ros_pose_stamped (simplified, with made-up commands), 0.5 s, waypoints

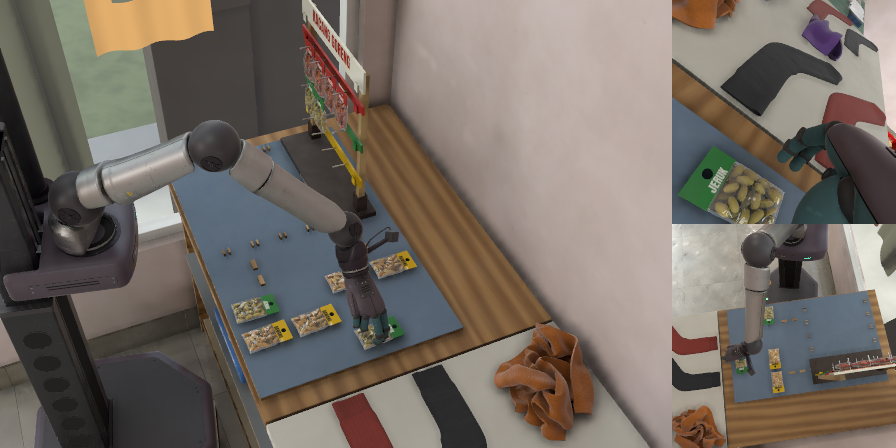R 650 -222 69, 0 0 -100, 24 -97 0, 68, tips 15 5 124, 24 88 126, 6 88 125, -10 40 66, -21 39 59. Base. Camera 360 -1272 1501, 14 69 -72, 98 -18 1
pose: {position: {x: 0.6503, y: -0.2218, z: 0.0687}, orientation: {x: -0.993, y: -0.122, z: 0.000, w: 0.001}}
gripper: {position: 0.0684}
thumb: {thumb_x: 0.0149, thumb_y: 0.0048, thumb_z: 0.1242}
index: {index_x: 0.0238, index_y: 0.0883, index_z: 0.1257}
middle: {middle_x: 0.0060, middle_y: 0.0881, middle_z: 0.1255}
ring: {ring_x: -0.0096, ring_y: 0.0402, ring_z: 0.0662}
little: {little_x: -0.0214, little_y: 0.0395, little_z: 0.0593}
base: {forward: 0.0000, left: 0.0000, turn_left: 0.000}

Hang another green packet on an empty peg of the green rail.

pose: {position: {x: 0.6511, y: -0.2207, z: 0.0500}, orientation: {x: -0.993, y: -0.122, z: 0.000, w: 0.002}}
gripper: {position: 0.0591}
thumb: {thumb_x: 0.0149, thumb_y: 0.0108, thumb_z: 0.1242}
index: {index_x: 0.0238, index_y: 0.0843, index_z: 0.1257}
middle: {middle_x: 0.0060, middle_y: 0.0831, middle_z: 0.1255}
ring: {ring_x: -0.0097, ring_y: 0.0407, ring_z: 0.0659}
little: {little_x: -0.0209, little_y: 0.0395, little_z: 0.0587}
base: {forward: -0.0001, left: -0.0001, turn_left: 0.000}
